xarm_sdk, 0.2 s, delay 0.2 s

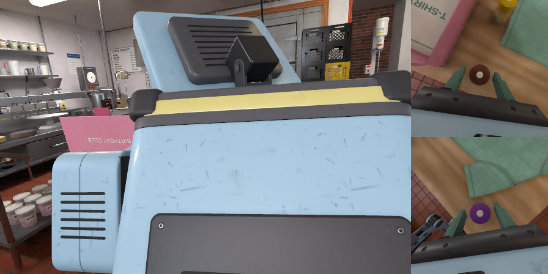R 431 -174 56, 35 36 -86, 72 -69 0, 62. L 489 200 56, 50 1 -87, 1 -100 -1, 62. Base. Camera -255 26 436, 96 15 -24, 14 -99 -7
right.set_servo_cartesian([431.4, -174.3, 55.8, -179.9, -30.2, 46.0])
right.set_gripper_position(481)
left.set_servo_cartesian([489.4, 199.8, 56.2, -179.2, -30.1, 0.1])
left.set_gripper_position(481)
base.move(0.0, 0.0, 0.0)

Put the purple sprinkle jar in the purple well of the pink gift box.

right.set_servo_cartesian([431.4, -174.3, 55.9, -180.0, -30.2, 46.0])
right.set_gripper_position(396)
left.set_servo_cartesian([489.2, 200.1, 56.3, -179.3, -30.2, 0.1])
left.set_gripper_position(396)
